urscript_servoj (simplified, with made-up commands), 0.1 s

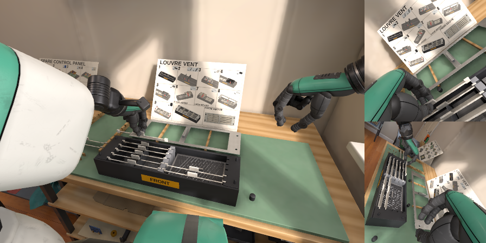R joints 108 93 -64 95 129 -88 -44, 426 -403 263, 11 15 -98, 54 82 18, 15, tips 15 32 124, 23 61 125, 6 62 125, -10 41 66, -21 39 60. L joints 115 32 -90 114 62 -80 76, 520 -2 144, 10 -1 -99, -98 16 -10, 0, tips 15 -40 124, 23 -54 125, 7 -54 125, -10 -43 56, -22 -42 51. Torso joints 178. Base. Camera 24 -216 499, 84 12 -52, 14 -99 -1
right: servoj([1.8782, 1.6179, -1.1167, 1.6647, 2.2544, -1.5422, -0.7623])
right: rq_move(216)
right: set_thumb([0.015, 0.032, 0.124])
right: set_index([0.023, 0.061, 0.125])
right: set_middle([0.006, 0.062, 0.125])
right: set_ring([-0.010, 0.041, 0.066])
right: set_little([-0.021, 0.039, 0.060])
left: servoj([2.0134, 0.5618, -1.5689, 1.9890, 1.0801, -1.4010, 1.3193])
left: rq_move(255)
left: set_thumb([0.015, -0.040, 0.124])
left: set_index([0.023, -0.054, 0.125])
left: set_middle([0.007, -0.054, 0.125])
left: set_ring([-0.010, -0.043, 0.056])
left: set_little([-0.022, -0.042, 0.051])
set_torso([0.178])
set_base([0.000, 0.000, 0.0000])

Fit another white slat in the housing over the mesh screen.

right: servoj([1.8774, 1.6185, -1.1178, 1.6644, 2.2553, -1.5411, -0.7635])
right: rq_move(215)
right: set_thumb([0.015, 0.031, 0.124])
right: set_little([-0.022, 0.039, 0.059])
left: servoj([2.0221, 0.3957, -1.5666, 1.9349, 1.0758, -1.4553, 1.4178])
left: set_thumb([0.016, -0.054, 0.119])
left: set_index([0.022, -0.047, 0.122])
left: set_middle([0.006, -0.047, 0.121])
left: set_little([-0.021, -0.042, 0.051])
